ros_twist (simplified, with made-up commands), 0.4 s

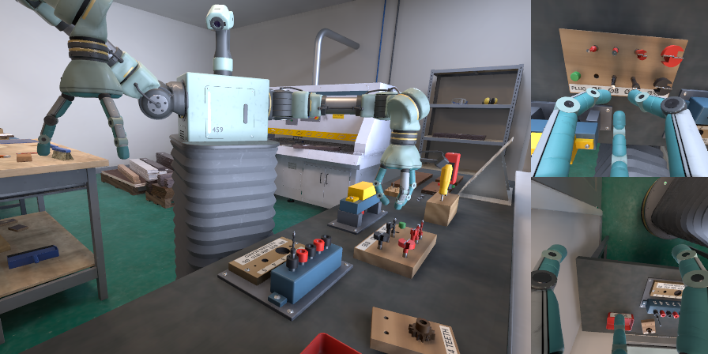R 381 -356 273, 0 0 -100, 0 100 0, 142, tips 0 -82 147, 71 41 147, -71 41 147. L 503 313 130, 0 0 -100, 84 -54 0, 28, tips 0 22 147, 19 -11 146, -19 -11 146. Base. Camera 994 -314 345, -87 44 -22, 44 90 3

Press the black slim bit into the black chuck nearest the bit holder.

right_twist: {linear: {x: 0.001, y: 0.000, z: 0.000}, angular: {x: 0.00, y: 0.00, z: 0.00}}
right_gripper: {position: 0.142}
right_thumb: {thumb_x: 0.000, thumb_y: 0.000, thumb_z: 0.000}
right_index: {index_x: 0.000, index_y: 0.000, index_z: 0.000}
right_middle: {middle_x: 0.000, middle_y: 0.000, middle_z: 0.000}
left_twist: {linear: {x: -0.003, y: 0.011, z: -0.041}, angular: {x: 0.00, y: 0.00, z: 0.00}}
left_gripper: {position: 0.027}
left_thumb: {thumb_x: 0.000, thumb_y: 0.000, thumb_z: 0.000}
left_index: {index_x: 0.000, index_y: 0.000, index_z: 0.000}
left_middle: {middle_x: 0.000, middle_y: 0.000, middle_z: 0.000}
cmd_vel: {linear: {x: 0.000, y: 0.000}, angular: {z: 0.000}}
